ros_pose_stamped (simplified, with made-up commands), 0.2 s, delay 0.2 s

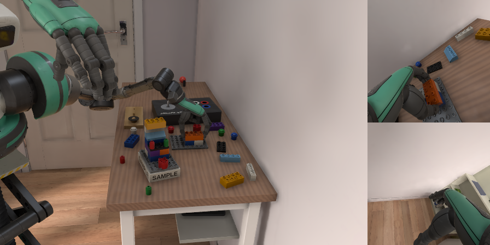R 534 -4 386, 0 0 -100, 100 0 0, 96, tips 15 -12 123, 21 106 124, 4 106 125, -13 107 122, -28 104 102. L 446 525 43, 3 -1 -100, -75 -66 -1, 57, tips 14 -12 124, 24 -83 125, 6 -84 125, -10 -42 56, -22 -42 51. Base. Camera 905 -316 537, -46 78 -43, 85 53 4
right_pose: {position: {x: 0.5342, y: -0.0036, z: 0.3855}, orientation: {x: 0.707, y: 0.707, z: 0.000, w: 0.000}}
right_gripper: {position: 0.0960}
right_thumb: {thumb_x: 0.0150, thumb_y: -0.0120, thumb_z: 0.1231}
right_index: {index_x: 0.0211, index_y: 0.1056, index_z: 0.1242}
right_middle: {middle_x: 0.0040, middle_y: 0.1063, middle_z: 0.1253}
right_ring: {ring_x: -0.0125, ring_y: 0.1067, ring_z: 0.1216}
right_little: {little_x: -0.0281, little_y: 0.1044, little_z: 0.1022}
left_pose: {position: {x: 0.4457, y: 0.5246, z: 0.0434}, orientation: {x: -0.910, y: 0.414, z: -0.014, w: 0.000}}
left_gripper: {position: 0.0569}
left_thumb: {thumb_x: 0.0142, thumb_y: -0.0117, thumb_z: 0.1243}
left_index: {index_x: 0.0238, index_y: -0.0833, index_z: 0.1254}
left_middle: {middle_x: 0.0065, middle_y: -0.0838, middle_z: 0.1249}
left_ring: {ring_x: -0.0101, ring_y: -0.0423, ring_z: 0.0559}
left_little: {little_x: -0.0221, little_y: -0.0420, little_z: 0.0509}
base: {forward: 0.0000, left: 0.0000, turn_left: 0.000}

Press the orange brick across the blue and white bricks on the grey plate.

right_pose: {position: {x: 0.5361, y: -0.0017, z: 0.3850}, orientation: {x: 0.707, y: 0.707, z: -0.001, w: 0.000}}
left_pose: {position: {x: 0.4457, y: 0.5244, z: 0.0359}, orientation: {x: -0.910, y: 0.415, z: -0.010, w: -0.006}}
left_gripper: {position: 0.0423}
left_thumb: {thumb_x: 0.0150, thumb_y: -0.0267, thumb_z: 0.1217}
left_index: {index_x: 0.0232, index_y: -0.0758, index_z: 0.1248}
left_middle: {middle_x: 0.0064, middle_y: -0.0768, middle_z: 0.1238}
left_ring: {ring_x: -0.0106, ring_y: -0.0418, ring_z: 0.0565}
left_little: {little_x: -0.0217, little_y: -0.0420, little_z: 0.0508}
